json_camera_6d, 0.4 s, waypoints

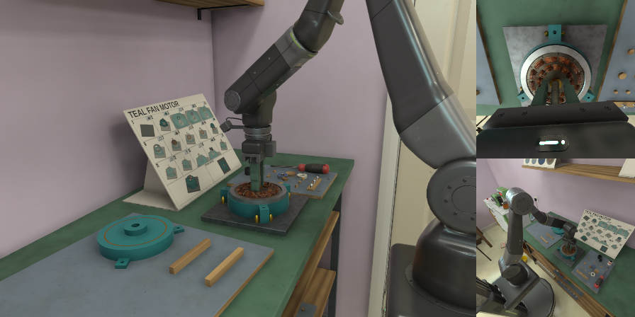R 50 64 933, 2 96 28, 35 -27 90, 31. Base. Camera 403, -3 -96 -28
{"arm": {"position": [0.050, 0.064, 0.933], "rotation": [-0.938, -0.079, 0.337, 0.346, -0.268, 0.899], "gripper": 0.031}, "base": [0.000, 0.000, 0.000]}

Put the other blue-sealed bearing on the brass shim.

{"arm": {"position": [0.049, -0.005, 0.915], "rotation": [-0.937, -0.081, 0.341, 0.350, -0.267, 0.898], "gripper": 0.031}, "base": [0.000, 0.000, 0.000]}
